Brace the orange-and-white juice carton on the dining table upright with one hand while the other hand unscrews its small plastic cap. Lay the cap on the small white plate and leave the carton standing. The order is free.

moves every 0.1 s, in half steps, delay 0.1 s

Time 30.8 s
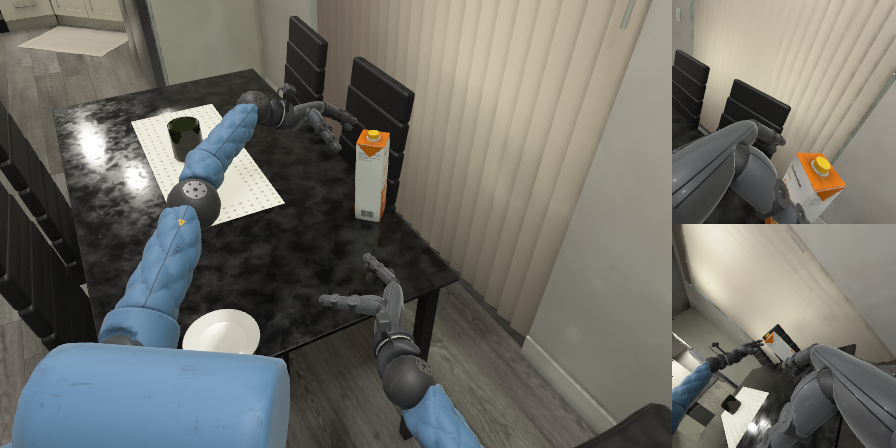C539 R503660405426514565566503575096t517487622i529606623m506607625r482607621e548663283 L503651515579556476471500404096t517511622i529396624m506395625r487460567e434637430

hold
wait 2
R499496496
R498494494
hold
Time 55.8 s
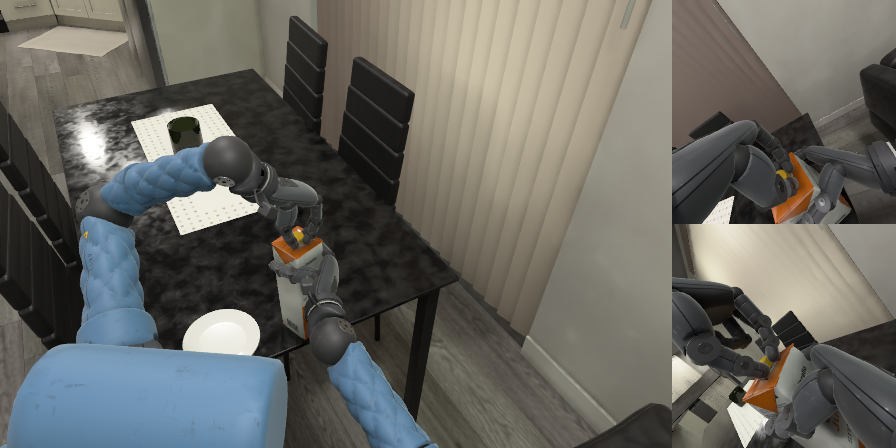C539 R476663424425515565566502576052t515512625i527580624m506582624r484588621e526667305 L483647420501600499434500425007t521466622i524448622m506437625r486457557e400631426

L493500500500410503500t498488496i500503499m500513495e545416481
L493498497500410503500i500505499m500513496e542398466
L492498496501410504500e542386449
L491500494499410506500e546384434
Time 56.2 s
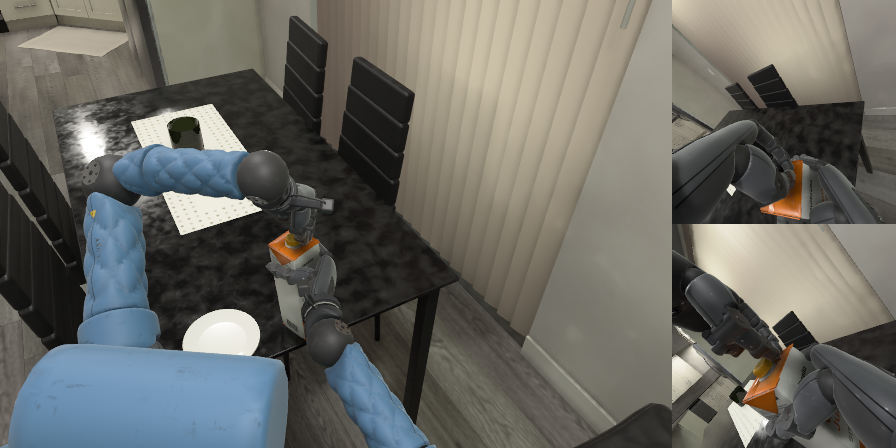C539 R475662423425515565566501575052t514512625i527580624m506581624r484588621e526668304 L483647420502600500495500400000t519459620i524447623m506439625r486457556e409610418

L491500494498412504500e552394425
L490500492498424501500t500493498m500512495e549426441
L489500491498440501500
L489502488498466504500
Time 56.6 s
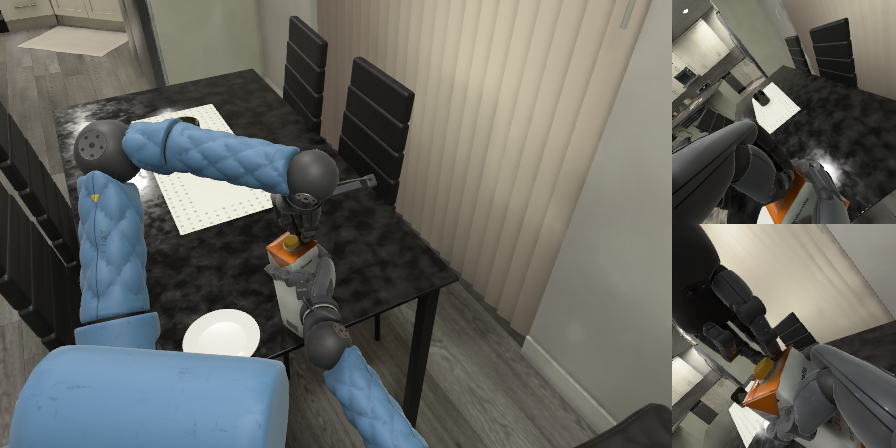C539 R475662423426514566566500575053t512511625i526578624m506580624r484587621e527670304 L483647421502600501552500414000t519458620i524447623m506438625r486457556e418594407

L492502486496488505500t500494497
L492500486495496503500
Lt500497498i500504498m500511495r500500499
Lt499504501i500500499m500507497r500499498
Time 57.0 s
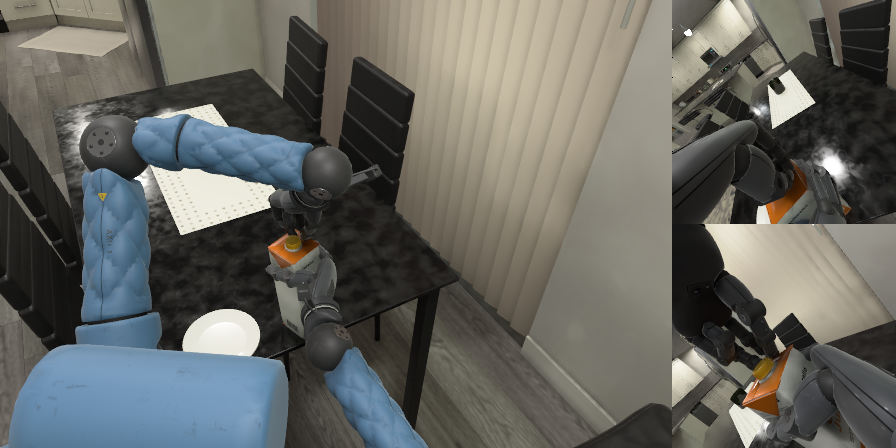C539 R475662422426513566566500575053t512510625i526578624m506580624r484587621e527670304 L483647422502600501560500420000t518458620i524447623m506439625r486457556e419593406

Lt499510503i500497501m500504499r500499499
R499498498500500500500 L499498498500500500500r500501502
L499498498r500502504
Lr500502504
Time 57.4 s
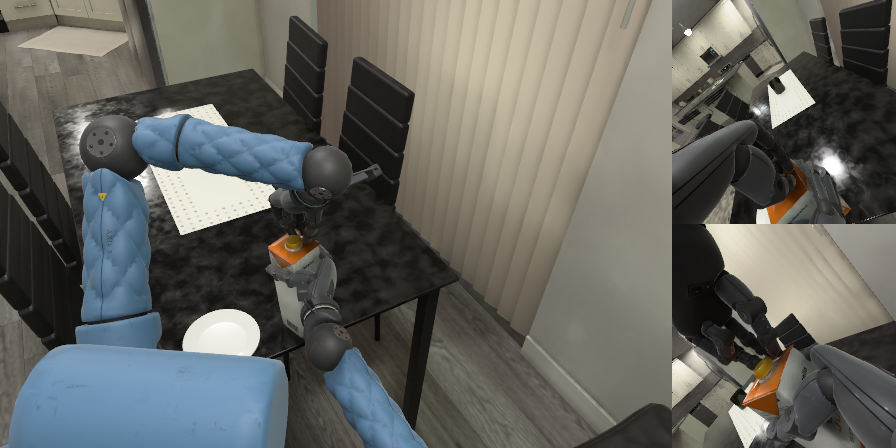C539 R475662422426513566567499574052t513512625i526579624m506581624r484587621e526671304 L483647422502600502560500420008t517467622i524444624m506440625r486457556e419593406

R500496497 Lt500499500i500501500m500504499r500501503
Lr500500502
Lt500495499i500503499m500506498r500500502
Lt501488496i499506498m500509496r500500501
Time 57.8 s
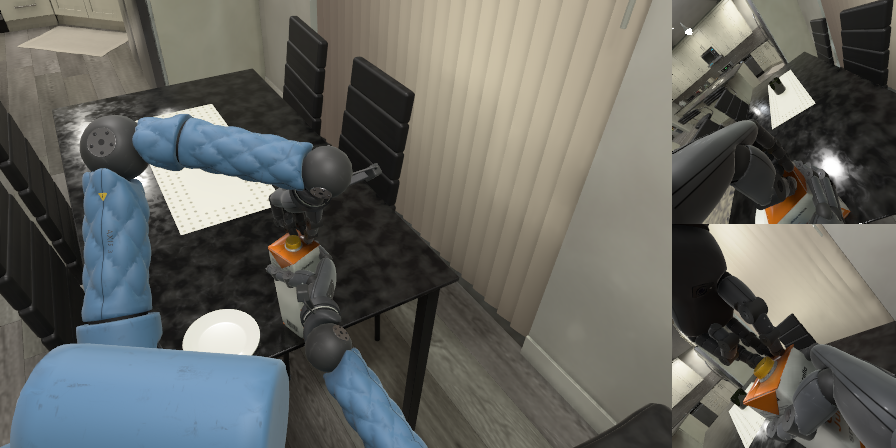C539 R475662422426513566566499575052t512512625i526579624m506581624r484588621e527671304 L483647422502600502560500420007t517466623i524445624m506441625r487459560e419593406

Lt501484494i499509497m500512495r500500499
Lm500511495r500499497
Lt501495499i500504499m500508497
R500498500 Lt500504502i500501500m500504499r500499497
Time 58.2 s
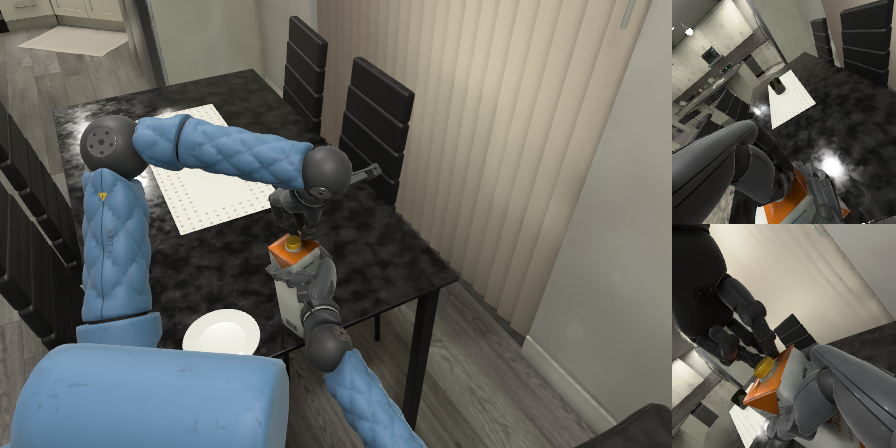C539 R475662422426512566566499575052t512512625i526579624m506581624r484588621e527671304 L483647423502600502560500420000t517458620i524448623m506444624r487458559e419593406

Lt500508503i500498501m500502500
Lt500506502i500499500m500502499r500500499
R503498500 L499496491497500502500t500507501i500495501m500499499r500501502
R507500503 L500494493493500505500t500511501i501486501m500490500r500502506
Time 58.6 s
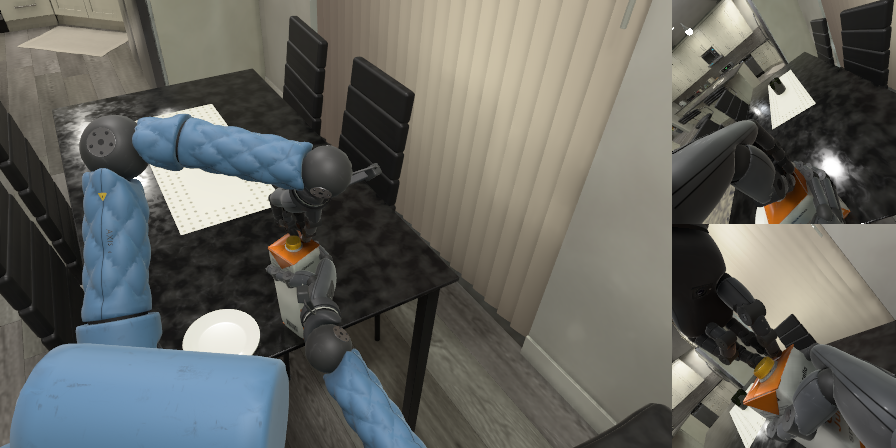C539 R475662422426512566566499575052t512512625i526579624m506581624r484588621e527671304 L483647422502600502560500420004t517465623i524447624m506442625r486457557e419593406

R509502503496500501500 L498494490t500516501i502481501m500484499r500502507
R509504503 L494496485t500514501i502482500m500485499r500502507
R506504501496500501500 L494498485m500490499r500500505
R507504500 L495500486501502502500m500496500
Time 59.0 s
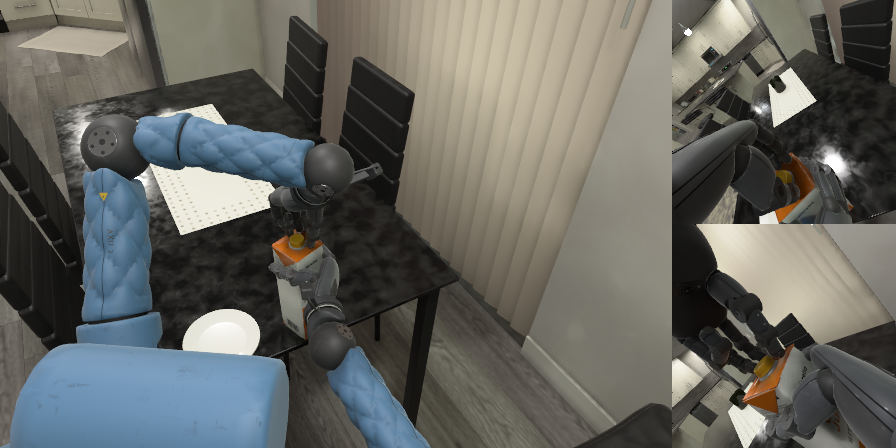C539 R477662423426513566566501575052t514512625i527580624m506581624r484587621e527669304 L482646421500600499560500420038t517481624i526427625m506426624r487460565e420593406

R508506501498502501500t502532496i498477496m500488497 L498500490501518502500
R507508500498502501500 L498498494500538500500
R504506499 L498498497497558500500
L499498498500574500500e444532522
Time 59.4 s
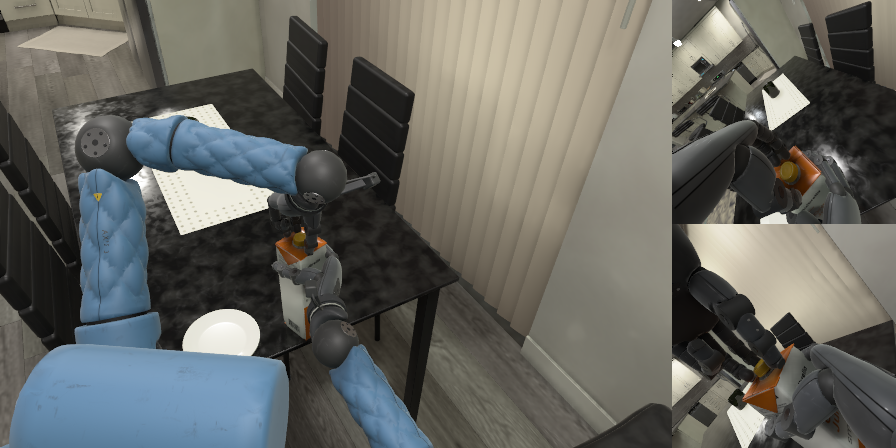C539 R478663424426513566567502575052t515512625i527580624m506581624r484587621e527668304 L482647419499600500543500410043t517483624i526424625m506423625r487459567e414596408

Rt500532496r501493500 L499498498500582500500e437540522
L500496497500584500500
L499498498500582500500
Rt499532496 L499498498500582500500
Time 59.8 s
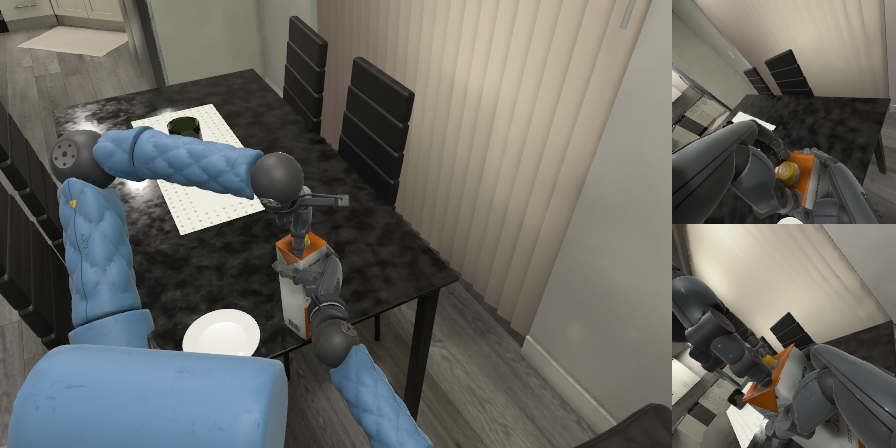C539 R478663424426513566567503575052t515512625i527580624m506581624r484587621e527668304 L482647419499600500483500401043t517483624i526424625m506423625r487459567e400608414

L499498498500582500500
L498498497500582500500
L499498496500584500500
L500496497500584500500
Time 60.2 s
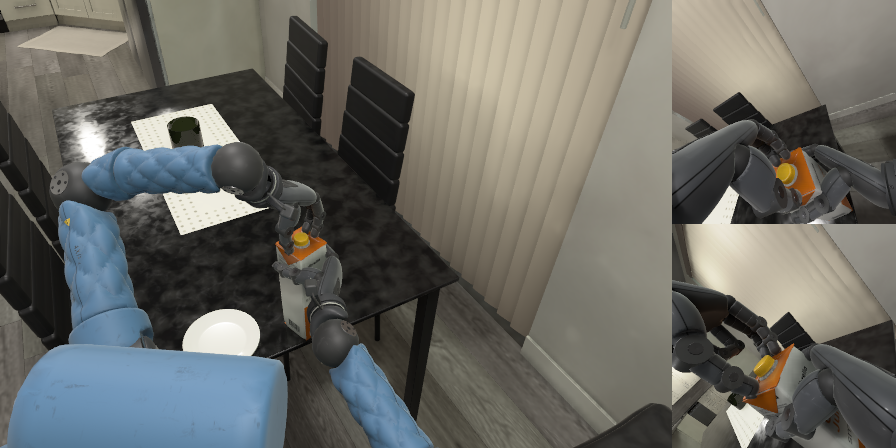C539 R478663424426514566567503575052t514512625i527580624m506581624r484587621e527668304 L482647419499600500429500430043t517483624i526424625m506423625r487459567e393628422

Rt498532496 L499496498500582500500
L499498498500582500500
L499498498502584499500
L499498498502584499500
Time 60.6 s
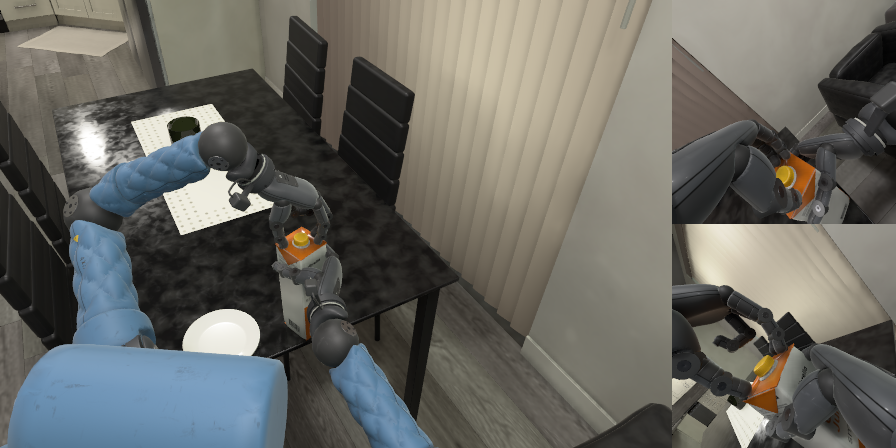C539 R478663424426514566567503574052t514512625i527580624m506581624r484587621e527668304 L482647419500600500401500485043t517483624i526424625m506423625r487459567e392639425

L499498498501582502500
L499498498501582502500
L499498498502572499500e523468501
Rt497532496r501493500 L499498498500558497500
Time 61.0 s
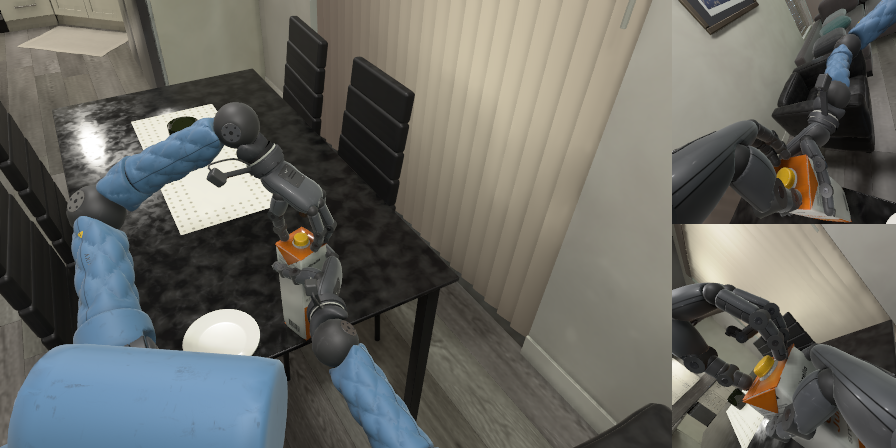C539 R478663424426513566567503574052t514512625i527580624m506581624r484587621e527668304 L482647419500600500411500545043t517483624i526424625m506423625r487459567e396633425

L498498497500534500500
L498496497500512500500
hold
L499498498
